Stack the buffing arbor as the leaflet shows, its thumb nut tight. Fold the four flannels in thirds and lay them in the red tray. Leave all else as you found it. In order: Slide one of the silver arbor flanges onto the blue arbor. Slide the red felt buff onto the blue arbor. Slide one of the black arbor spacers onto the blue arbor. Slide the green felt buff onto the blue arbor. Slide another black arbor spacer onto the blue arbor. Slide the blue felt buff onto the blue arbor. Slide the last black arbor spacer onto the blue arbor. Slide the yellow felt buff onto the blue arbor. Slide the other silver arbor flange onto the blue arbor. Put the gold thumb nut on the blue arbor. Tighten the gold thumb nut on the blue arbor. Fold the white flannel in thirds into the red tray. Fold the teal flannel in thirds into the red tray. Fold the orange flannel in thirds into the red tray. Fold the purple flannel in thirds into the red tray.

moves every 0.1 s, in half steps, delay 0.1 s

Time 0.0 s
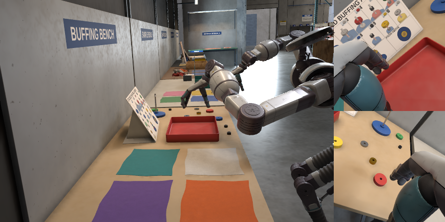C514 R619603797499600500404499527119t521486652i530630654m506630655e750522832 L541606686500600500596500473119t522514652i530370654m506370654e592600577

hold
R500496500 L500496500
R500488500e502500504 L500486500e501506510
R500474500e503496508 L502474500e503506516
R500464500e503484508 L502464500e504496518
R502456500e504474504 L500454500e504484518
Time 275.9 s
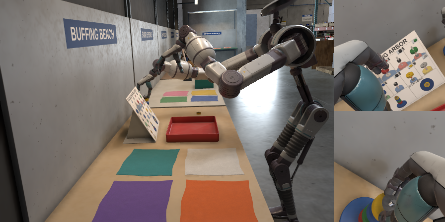C514 R454607794498600499401498510031t522531653i530582655m506582654e590576822 L504556713500600500599500490119t522514652i530370654m506370654e580567631

Rt500508498i499494498m500497499
Rt500501500i500499500m500499500
Rt500499500i500501500m500501500
hold
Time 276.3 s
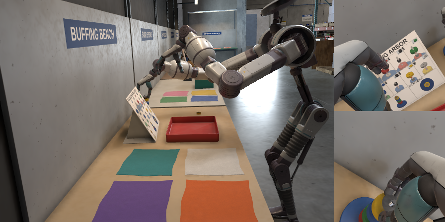C514 R454607794498600499401498510032t522531653i530583655m506582654e590576822 L504556713500600500599500490119t522514652i530370654m506370654e580567631

Ri500501500m500501500
Rt500499500i500501500m500502500
Rt500496500i500504500m500505500
Rt500492500i500510500m500510500
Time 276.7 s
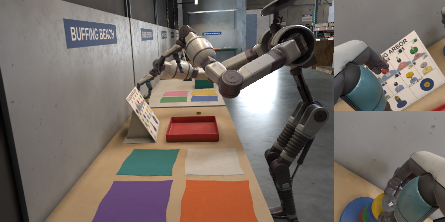C514 R454607794498600499401498510035t522529653i530584655m506584654e590576822 L504556713500600500599500490119t522514652i530370654m506370654e580567631

Rt499491500i500512500m500512500
Rt499496500i500507500m500510500
Ri500501500m500502500
Rt500502500i500498500m500498500
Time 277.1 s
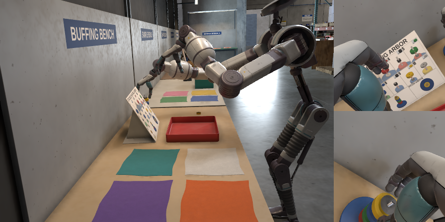C514 R454607794498600499401499510055t521521653i530596655m506597654e590577822 L504556713500600500599500490119t522514652i530370654m506370654e580567631

Rm500497500
Rt500501500m500498500
hold
hold
R500480500
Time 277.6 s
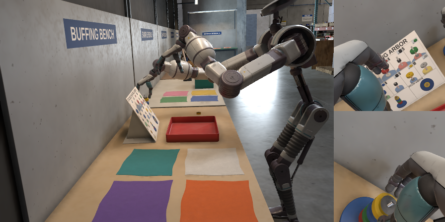C514 R454607794498600499401499510051t522523653i530594655m506594654e590576822 L504556713500600500599500490119t522514652i530370654m506370654e580567631

R500460500
R500448500
R500456500
R500470500
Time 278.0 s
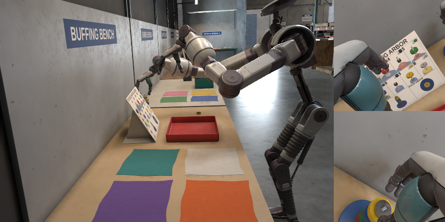C514 R454599794498600499401498510051t522523653i530594655m506593654e588573822 L505556713500600500599500490119t522514652i530370654m506370654e580567631

hold
hold
hold
R514498501
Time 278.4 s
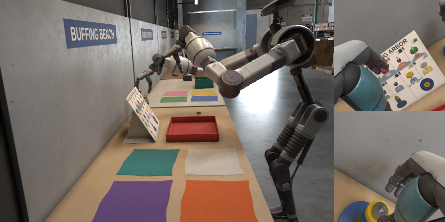C514 R454597794498600499401499510051t522523653i530594655m506593654e588573822 L504556713500600500599500490119t522514652i530370654m506370654e580567631

R532498501t500499500m500501500
R556498503
R574496502
R592498504
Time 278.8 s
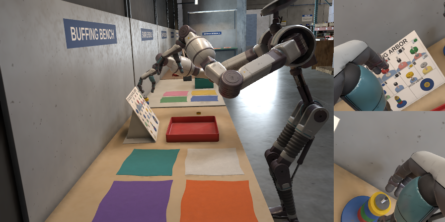C514 R462597794498600499401498510052t521522653i530594655m506594654e592577826 L504556713500600500599500490119t522514652i530370654m506370654e580567631

R602500501e557544561
R606502501
R608506503
R608518501
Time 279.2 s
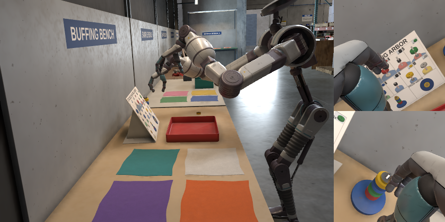C514 R486597795497600500401497510052t521522653i530594655m506594654e607589841 L504556713500600500599500490119t522514652i530370654m506370654e580567631

R604526501
R602534503
R600542502
R598546502500498496500e573532542
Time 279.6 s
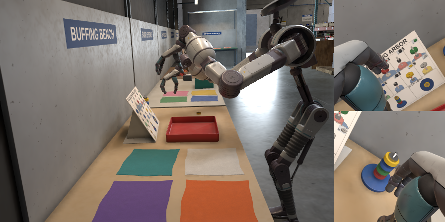C514 R507603795497600500401497510052t521522653i530594655m506594654e622599850 L504556713500600500599500490119t522514652i530370654m506370654e580567631

R598548502e573528540
R598548502500500496500e575526538
R598550502
R596548502
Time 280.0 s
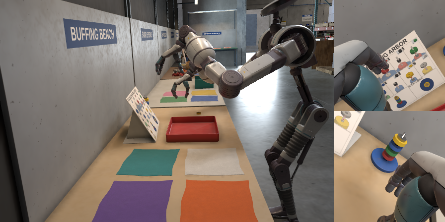C514 R527613796498600500401498510052t521522653i530594655m506594654e639604858 L504556713500600500599500490119t522514652i530370654m506370654e580568631

R596552502
R590558502
R582564501
R566568500
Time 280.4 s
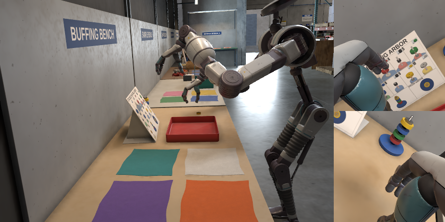C514 R546625796499600500400499510052t521522653i530594655m506594654e656609864 L505556713500600500599500490119t522514652i530370654m506370654e580568631

R550568500
R532556501498500498500
R518542502e526500506
R506522501
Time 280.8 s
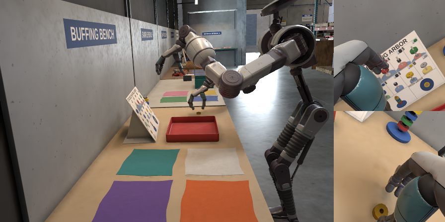C514 R553636796499600499400499510052t521522653i530594655m506594654e666610866 L504556713500600500599500490119t522514652i530370654m506370654e580567631

R502508500
hold
hold
hold
R500504498
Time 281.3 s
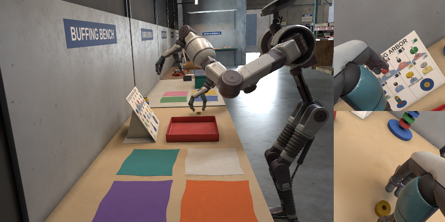C514 R554637796499600499400500510052t521522653i530594655m506594654e667610866 L504556713500600500599500490119t522514652i530370654m506370654e580567631

R500510498
R502514498
R502512498
R502512498
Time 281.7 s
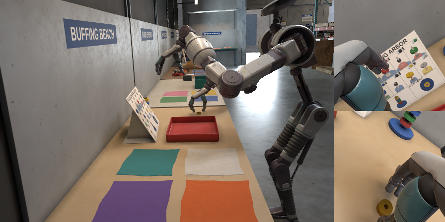C514 R554640796500600499400500510052t521522653i530594655m506594654e668611866 L504556713500600500599500490119t522514652i530370654m506370654e580567631

R500512500
R500512500
R500510500
R500508500
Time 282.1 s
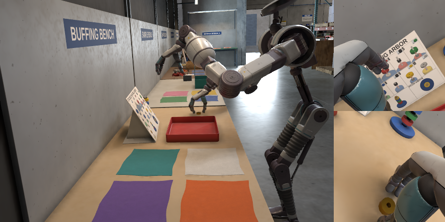C514 R554642796500600499400500510052t521522653i530594655m506594654e669612866 L504556713500600500599500490119t522514652i530370654m506370654e580567631

R500506500
R500504500
R500504500
R500504500
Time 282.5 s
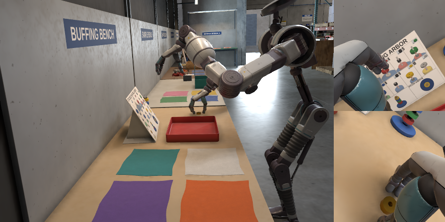C514 R554643796500600499400500510052t521522653i530594655m506594654e669612865 L504556713500600500599500490119t522514652i530370654m506370654e580567631

R500504500
R500500500
hold
Ri500501500
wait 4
Rt500502500i500498500m500499500
Rt500505500i500494500m500495500
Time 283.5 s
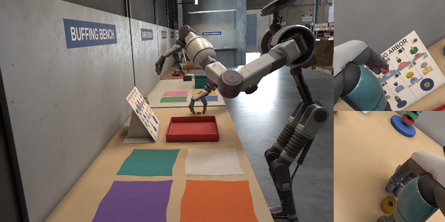C514 R554643796500600499400500510052t521522653i530594655m506594654e669612865 L504556713500600500599500490119t522514652i530370654m506370654e580567631

Rt500509500i500491500m500492500
Rt500511500i500489500m500490500
Rt500511500i500489500m500489500
Rt500509500i500494500m500490500
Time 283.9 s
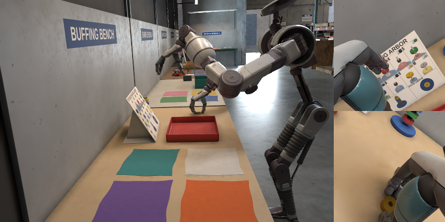C514 R554643796499600499400500510029t522533653i530582655m506583654e669612865 L504556713500600500599500490119t522514652i530370654m506370654e580567631

Rt500498500i500498500m500495500
Rt500502499i500496499m500500499
Rt501509498i500493498m500499499
Rt501515496i500490497m500498498
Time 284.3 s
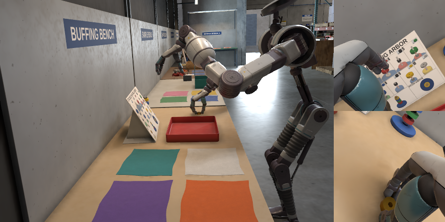C514 R554643796500600499400500510028t521533653i530580655m506581654e669612865 L504556713500600500599500490119t522514652i530370654m506370654e580567631

Rt501515496m500497498
Rt501512497m501496499
Rt501509498i499493498
hold
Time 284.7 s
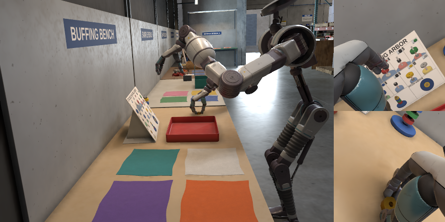C514 R554643796500600499400500510025t521535653i530579655m506581654e669612865 L504556713500600500599500490119t522514652i530370654m506370654e580567631

Rm500496499
hold
hold
R500496500
R500494500
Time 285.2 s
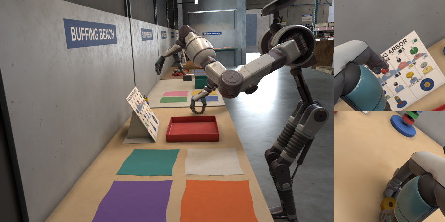C514 R554643796500600499400500510025t521535653i530579655m506581654e669612865 L504556713500600500599500490119t522514652i530370654m506370654e580567631

R500488500
R500486500
R500484500
R500484500t501511498
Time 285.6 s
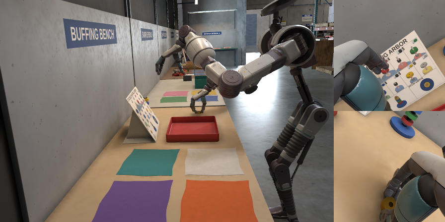C514 R554641796499600499400499510025t521535653i530579655m506581654e668611866 L504556713500600500599500490119t522514652i530370654m506370654e580567631

Rt502512497i500491498
R500496500t502514497m500495499
R500500500i500490497m500495498
hold
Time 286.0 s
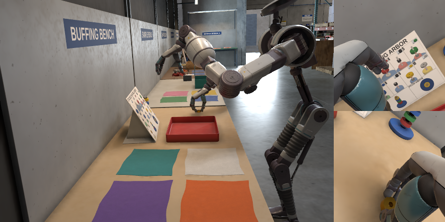C514 R554639796500600499400500510025t521535653i530579655m506580655e668611866 L504556713500600500599500490119t522514652i530370654m506370654e580567631

R500498500
R500486500
R498470500
R496450500
